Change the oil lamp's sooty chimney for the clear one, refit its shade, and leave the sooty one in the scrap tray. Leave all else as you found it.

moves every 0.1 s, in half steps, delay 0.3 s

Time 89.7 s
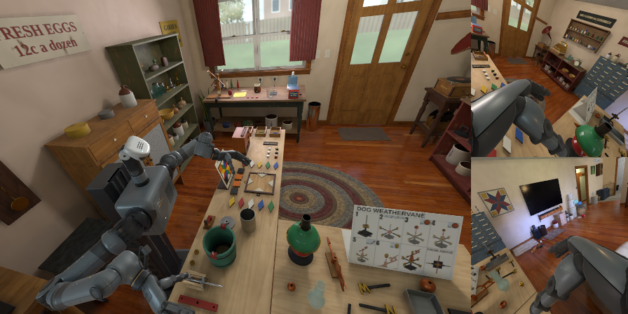C536 R445679312576561525532498405096t517487622i529606623m506607625r482607621e320688321 L493663450561552440433493426096t517513622i529394624m506393625r482393621e426673538

R500500500 B495500513
B491500525
R500498502498498500500 L497498503 B487500536
B484499544
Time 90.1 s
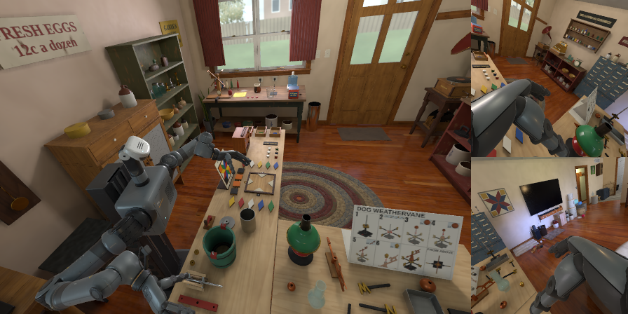C536 R445680312576561525532499405096t517487622i529606624m506607625r482607621e320688321 L493663450561552440433493426096t517513622i529394624m506393625r482393621e425673538

R499500502500500500500 B480499552
R499500502 L497500501 B477499559
B475498565
L496498500 B473498572
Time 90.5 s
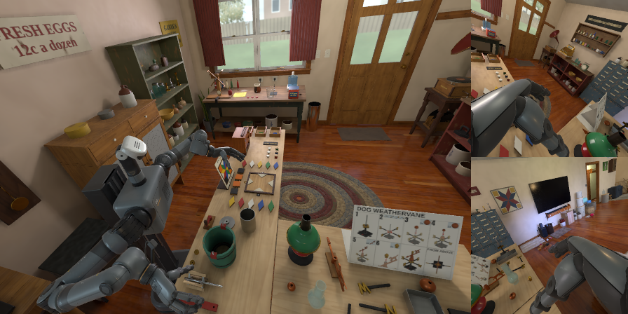C536 R452680323572561534544498410096t517487622i529606623m506607625r482607621e327688316 L483663466568552448443493418096t517513622i529394624m506393625r482393621e401673546

B471498576
B470498577
R500500500 B470498580
B469497580
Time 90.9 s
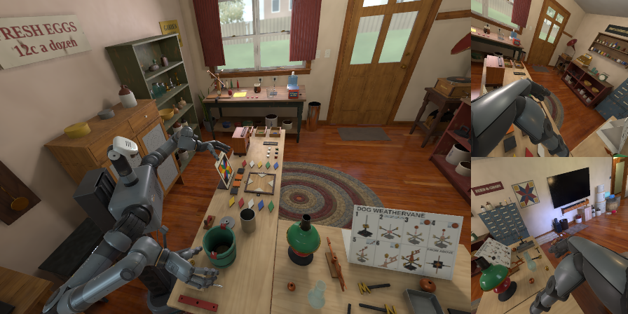C536 R460680343564561548561498421096t517487622i529606623m506607625r482607621e339688311 L460663489577552463460493408096t517513622i529394624m506393625r482393621e363673551

L500500500 B470497579
B470497576
B472498572
B474498567
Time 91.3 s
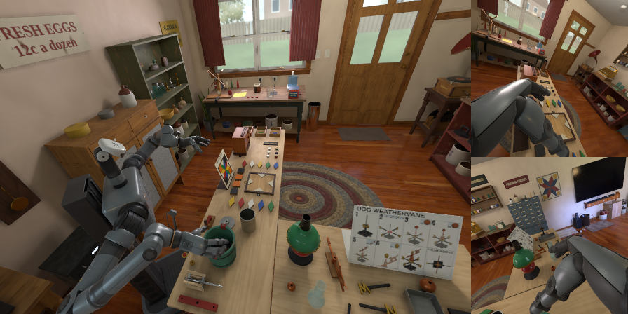C536 R463680368550561562578498438096t517487622i529606623m506607625r482607621e354688308 L428663510584552482484493402096t517513622i529394624m506393625r482393621e318673546

R500500497 B476498561
B479498555
L502500499 B482499546
B485499537
